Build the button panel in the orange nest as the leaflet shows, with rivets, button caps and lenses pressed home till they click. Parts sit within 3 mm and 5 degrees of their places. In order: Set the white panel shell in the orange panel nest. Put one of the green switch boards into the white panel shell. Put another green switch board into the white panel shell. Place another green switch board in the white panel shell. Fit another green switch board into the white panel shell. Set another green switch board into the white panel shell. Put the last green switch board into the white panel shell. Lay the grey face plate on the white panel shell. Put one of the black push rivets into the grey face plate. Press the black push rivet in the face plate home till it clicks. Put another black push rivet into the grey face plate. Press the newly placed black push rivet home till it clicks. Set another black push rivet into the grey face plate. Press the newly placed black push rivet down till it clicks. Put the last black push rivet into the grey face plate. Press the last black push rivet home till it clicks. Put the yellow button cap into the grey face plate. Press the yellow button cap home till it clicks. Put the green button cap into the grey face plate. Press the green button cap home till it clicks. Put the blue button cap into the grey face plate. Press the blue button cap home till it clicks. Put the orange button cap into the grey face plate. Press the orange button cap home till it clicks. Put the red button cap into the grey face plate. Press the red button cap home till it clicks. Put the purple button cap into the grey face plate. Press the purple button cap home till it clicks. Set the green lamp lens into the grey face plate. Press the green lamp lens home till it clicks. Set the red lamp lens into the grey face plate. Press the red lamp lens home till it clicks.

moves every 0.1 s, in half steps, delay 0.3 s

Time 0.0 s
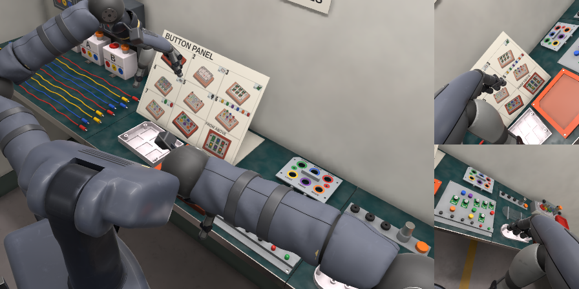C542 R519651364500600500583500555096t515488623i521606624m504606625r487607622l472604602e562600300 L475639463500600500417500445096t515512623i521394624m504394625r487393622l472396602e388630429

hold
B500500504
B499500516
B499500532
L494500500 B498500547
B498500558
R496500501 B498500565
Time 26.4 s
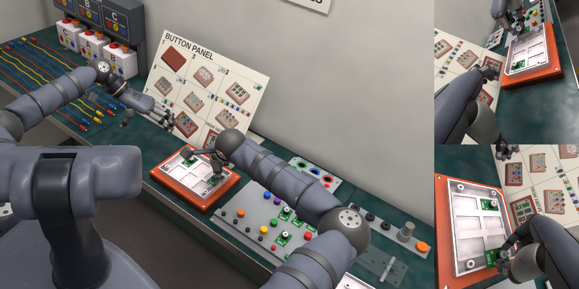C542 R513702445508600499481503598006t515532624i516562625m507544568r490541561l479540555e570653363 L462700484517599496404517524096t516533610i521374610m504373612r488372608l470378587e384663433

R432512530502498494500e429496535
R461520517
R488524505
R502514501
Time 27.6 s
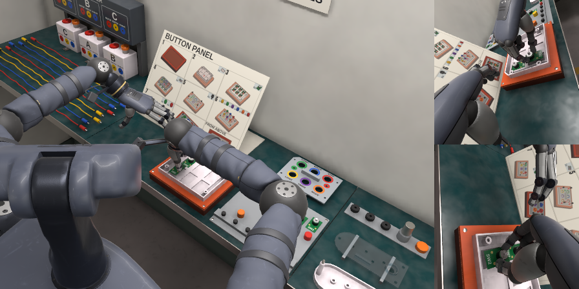C542 R488707456513599499481503598006t515532624i516562625m507544568r490541561l479540555e546654377 L461700484517598496404517524096t516533610i521374610m504373612r488372608l470378587e384662433

R494502498501500502500
R498502499502500509500
R502502499502500515500
R507502498502500517500
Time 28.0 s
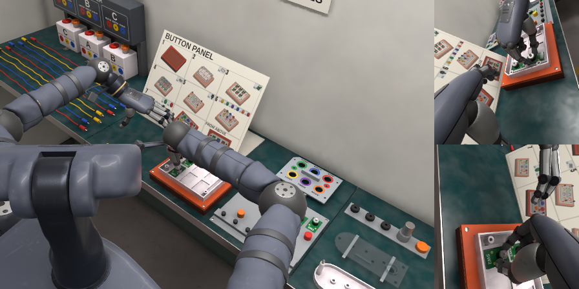C542 R488708456514599499482503598006t515532624i516562625m507544568r490541561l479540555e546655378 L461700484517598496404517524096t516533610i521374610m504373612r488372608l470378587e384662433

R506502500502500517500t501502500i500498500
Rt500501500i500499500
R502498501t500499500i500501500
Rt500498500i500502500
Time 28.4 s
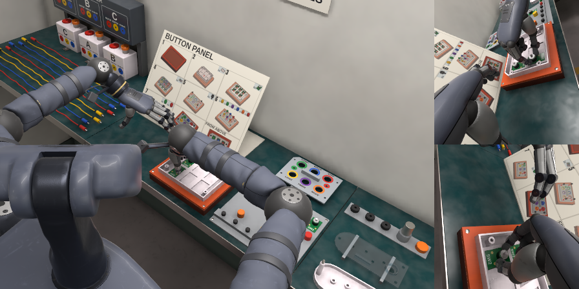C542 R488709456505600501482500598006t515532624i516562625m507544568r490541561l479540555e549658376 L462700484517598496404517524096t516533610i521374610m504373612r488372608l470378587e384662433

Rt500497500i500502500
Ri500502500
Rt500498500m500500502r500500502l500500502
R501498498t500498500i499502500m500499503
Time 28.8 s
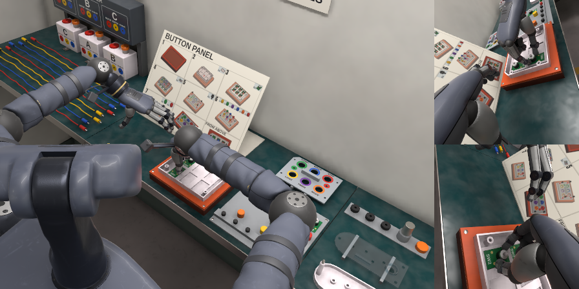C542 R488709456501600502482499598007t515531624i516563625m507544568r490541561l479540555e551659375 L461700484517598496404517524096t516533610i521374610m504373612r488372608l470378587e384662433

R501488498t500498500i499502500m500499504r500500502
R502474499499498502500m500500502r500500502l500500502
R520466493499492502500i500501500m500500502r500500502
R541464484500484500500t500499500m500501502r500500502
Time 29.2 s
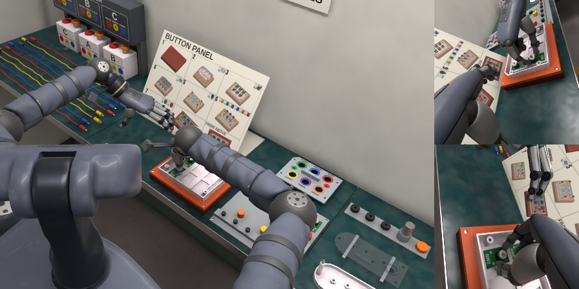C542 R488709456501600501482499598011t515528624i516566625m507543571r490541563l478540557e551659375 L462700484517598496404517524096t516533610i521374610m504373612r488372608l470378587e384662433

R567476474500476500500l501499501e560486466
R585490466500472500500
R594496464500470500500r500500501
R594498462498470499500
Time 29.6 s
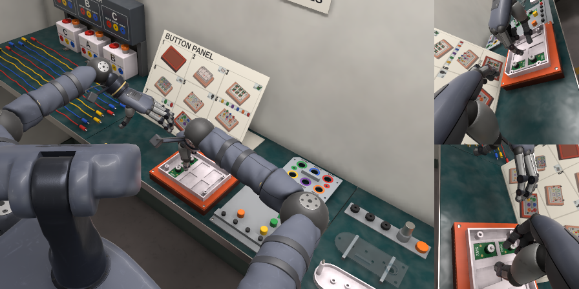C542 R494702453500600501473499596013t515527624i515567625m507543573r490541565l478540559e556656372 L461700484517598496404517524096t516533610i521374610m504373612r488372608l470378587e384662433

R592500462498472499500
R592500464498472499500
R594500464498470499500
R594500464500470500500e537510452
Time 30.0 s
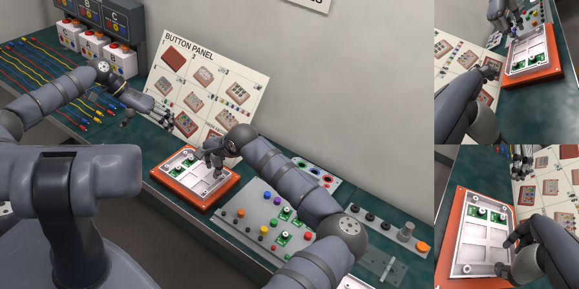C542 R515701445500600501452499588014t515526624i515567625m507544574r490541566l479539559e572657361 L462700484517598496404517524096t516533610i521374610m504373612r488372608l470378587e384662433

R594500464500470500500e533506453
R594500464498470499500
R594502464498470499500
R591506466500472500500
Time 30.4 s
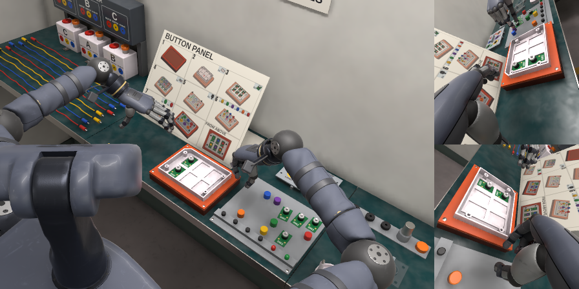C542 R536701437500600501434499575014t515526624i515567625m507544574r490541566l479539559e582661348 L462700484517598496404517524096t516533610i521374610m504373612r488372608l470378587e384662433

R583516468500472500500
R569524472499470498500
R544530482499470498500
R523530491498472499500
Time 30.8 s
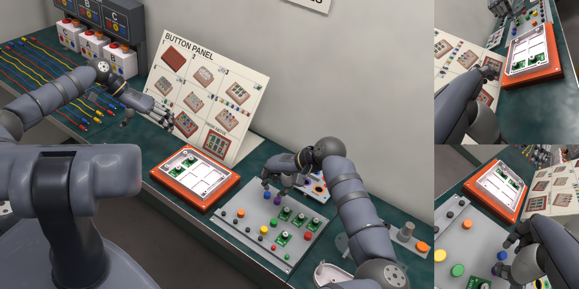C542 R556702429499600501419499559014t515526624i515567625m507544574r490541566l479539559e587663340 L462700484517598496404517524096t516533610i521374610m504373612r488372608l470378587e384662433

R507520498500484500500
hold
hold
hold
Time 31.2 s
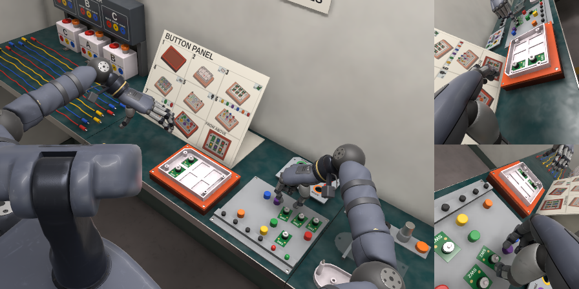C542 R565708426499600500409499541014t515526624i515567625m507544574r490541566l479539559e586666341 L462700484517598496404517524096t516533610i521374610m504373612r488372608l470378587e384662433

R502514499498510499500e505500489
R502528499498518499500t500503500i500496500e508504484
R501530498500514500500t500504500
R500526500t500504500i500496500
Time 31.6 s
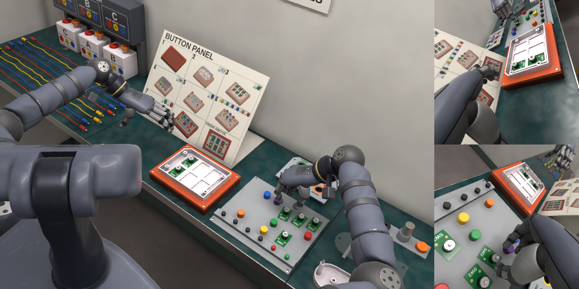C542 R565708426500600500409500541014t515526624i515567625m507544574r490541566l479539559e586667341 L462700484517598496404517524096t516533610i521374610m504373612r488372608l470378587e384662433

R500516500t500504500i500496500
Rt500501500i500498500
R500500500t500503499i500496499m500500498r500500498l500500498
Rm500500497r500500497
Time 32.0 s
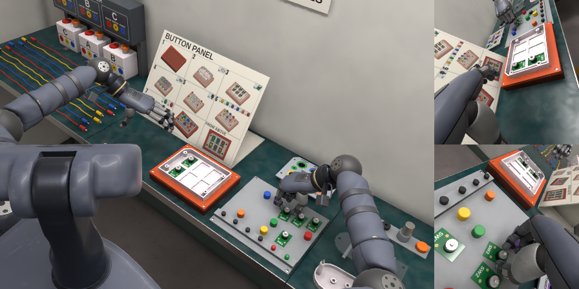C542 R565715425500600500413500549008t515530624i515563625m507544574r490541566l479539559e587668339 L462700484517598496404517524096t516533610i521374610m504373612r488372608l470378587e384662433

Rt500504499i500496499m500500497l500500497
Rm500500497r500500497
Rm500500497l500501498
Rr500501498
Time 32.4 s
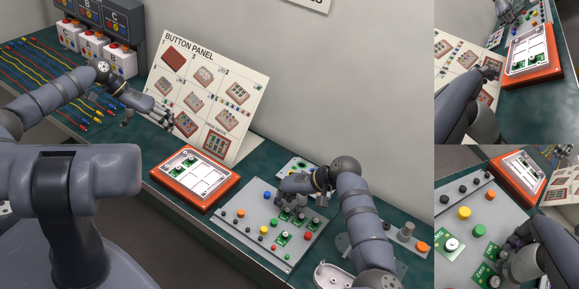C542 R565715425500600500413500549006t515531624i515561625m507544572r490540564l479539558e587669339 L462700484517598496404517524096t516533610i521374610m504373612r488372608l470378587e384662433

R500498500
R500486500
R498470501
R488452505501502498500
R474442512499504496500
